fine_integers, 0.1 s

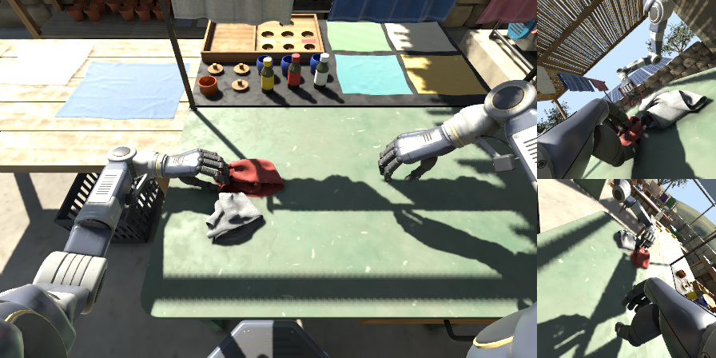R 467 -307 893, 0 0 -100, 8 100 0, 30, tips 15 24 124, 21 69 126, 4 70 125, -13 70 121, -27 71 110. L 493 127 829, -3 -73 -68, 2 68 -73, 29, tips 15 -25 124, 21 -69 126, 4 -69 125, -12 -70 121, -27 -71 110. Base. Head 0 55. Camera 106 -1 1401, 57 0 -82, 0 -100 0
46684,-30671,89297,1331,31358,10,3038,1523,2406,12409,2068,6937,12555,395,6951,12524,-1255,6996,12134,-2722,7147,10966,49286,12701,82876,-447,-28607,12511,2938,1526,-2478,12418,2068,-6918,12579,418,-6914,12532,-1248,-6975,12146,-2746,-7135,10964,0,0,0,2,9577

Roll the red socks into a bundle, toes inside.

46670,-30671,89303,1331,31357,3,3056,1536,2385,12412,2065,6942,12553,397,6957,12521,-1249,6931,12125,-2714,7138,10965,49287,12710,82830,-438,-28684,12322,2957,1547,-2395,12426,2065,-6912,12581,421,-6908,12535,-1245,-6981,12142,-2741,-7154,10965,-9,-2,0,-4,9571
